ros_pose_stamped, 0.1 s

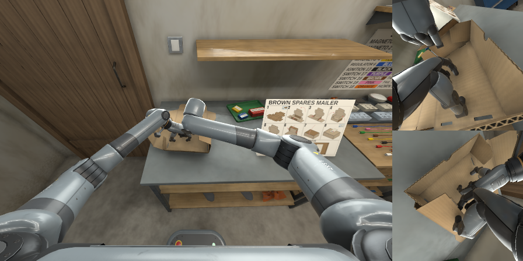R 603 -31 897, 38 -61 -69, 17 78 -60, 0, tips 17 35 107, 24 51 109, 6 45 63, -14 43 56. L 605 91 806, 0 -3 -100, -16 99 -3, 39, tips 17 -7 110, 27 -82 113, 6 -44 75, -13 -41 67. Base. Head 0 48. Camera 122 1 1422, 67 0 -74, 0 -100 0
right_pose: {position: {x: 0.6028, y: -0.0313, z: 0.8970}, orientation: {x: 0.018, y: 0.920, z: -0.329, w: 0.212}}
right_gripper: {position: 0.0000}
right_thumb: {thumb_x: 0.0167, thumb_y: 0.0354, thumb_z: 0.1067}
right_index: {index_x: 0.0243, index_y: 0.0515, index_z: 0.1086}
right_middle: {middle_x: 0.0056, middle_y: 0.0449, middle_z: 0.0634}
right_ring: {ring_x: -0.0136, ring_y: 0.0428, ring_z: 0.0561}
left_pose: {position: {x: 0.6046, y: 0.0905, z: 0.8061}, orientation: {x: -0.078, y: 0.997, z: -0.015, w: 0.001}}
left_gripper: {position: 0.0393}
left_thumb: {thumb_x: 0.0169, thumb_y: -0.0068, thumb_z: 0.1097}
left_index: {index_x: 0.0271, index_y: -0.0815, index_z: 0.1130}
left_middle: {middle_x: 0.0056, middle_y: -0.0438, middle_z: 0.0747}
left_ring: {ring_x: -0.0131, ring_y: -0.0406, ring_z: 0.0666}
base: {forward: 0.0000, left: 0.0000, turn_left: 0.000}
head: {pan: 0.001, tilt: 0.837}

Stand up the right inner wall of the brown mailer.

right_pose: {position: {x: 0.6077, y: -0.0445, z: 0.8982}, orientation: {x: 0.028, y: 0.932, z: -0.298, w: 0.206}}
right_thumb: {thumb_x: 0.0167, thumb_y: 0.0344, thumb_z: 0.1067}
right_index: {index_x: 0.0243, index_y: 0.0525, index_z: 0.1076}
right_middle: {middle_x: 0.0056, middle_y: 0.0449, middle_z: 0.0633}
right_ring: {ring_x: -0.0134, ring_y: 0.0424, ring_z: 0.0564}
left_pose: {position: {x: 0.6018, y: 0.0922, z: 0.7818}, orientation: {x: -0.081, y: 0.997, z: -0.007, w: -0.005}}
left_gripper: {position: 0.0490}
left_thumb: {thumb_x: 0.0182, thumb_y: -0.0037, thumb_z: 0.1106}
left_index: {index_x: 0.0280, index_y: -0.0934, index_z: 0.1160}
left_middle: {middle_x: 0.0056, middle_y: -0.0439, middle_z: 0.0741}
left_ring: {ring_x: -0.0132, ring_y: -0.0406, ring_z: 0.0667}
